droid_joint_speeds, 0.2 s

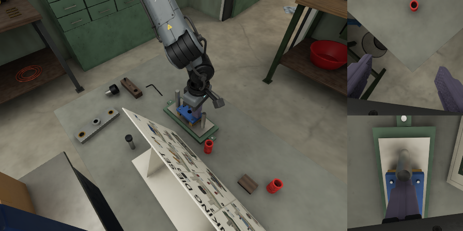R joints 8 69 -66 106 -38 -34 -131, 209 -375 73, 0 0 -100, 81 -58 0, 0. L joints 94 11 -115 97 -58 -3 -107, 452 -10 308, 9 -13 -99, -97 20 -11, 94. Torso joints 671. Base. Camera 643 -398 627, -60 -9 -79, -8 100 -5

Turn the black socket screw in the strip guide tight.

[-0.25, -0.04, 0.31, -0.01, -0.06, -0.02, 2.13, 1.00, 0.00, 0.00, 0.00, 0.00, 0.00, 0.00, 0.00, 0.00, -0.001, 0.000, 0.000, 0.00]
